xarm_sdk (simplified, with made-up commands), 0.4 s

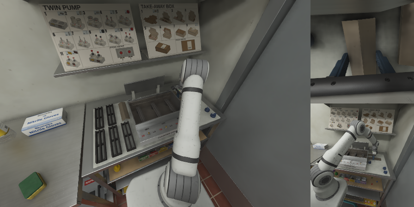R 590 -327 924, 0 0 -100, 100 9 0, 58. Base. Camera 1 121 1542, 68 -25 -68, -35 -94 0
arm.set_servo_cartesian([590.5, -327.2, 924.0, -179.9, 0.1, 95.0])
arm.set_gripper_position(448)
base.move(0.0, 0.0, 0.0)

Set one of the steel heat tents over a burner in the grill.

arm.set_servo_cartesian([589.6, -327.3, 929.2, -180.0, 0.1, 95.5])
arm.set_gripper_position(370)
base.move(0.1, 0.0, 0.0)
